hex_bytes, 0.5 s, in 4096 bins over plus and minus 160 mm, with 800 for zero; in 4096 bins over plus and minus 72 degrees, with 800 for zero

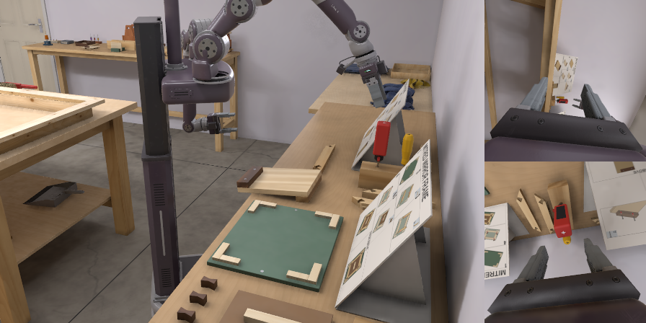R 435 361 1333, 39 91 -14, 36 0 93, 70. L -43 652 1999, 97 -13 -21, -13 -99 3, 66. Base. Camera 659, 0 39 92, 100 0 0

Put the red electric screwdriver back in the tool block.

7EE7FD7FE8008008004118008008008008008004D8800800800
